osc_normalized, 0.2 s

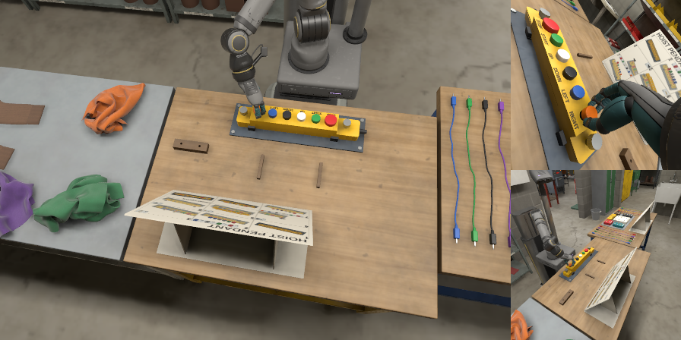R 380 -128 84, -1 0 -100, 87 48 -1, 18, tips 12 23 104, 20 54 105, 4 54 105. Base. Camera 956 25 1035, -37 -12 -92, -16 98 -7

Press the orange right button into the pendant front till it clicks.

[-0.001, 0.002, -0.032, 0.000, 0.000, 0.000, 0.92, 0.000, 0.000, 0.000, 0.000, 0.000, 0.000, 0.000, 0.000, 0.000, 0.000, 0.000, 0.000]
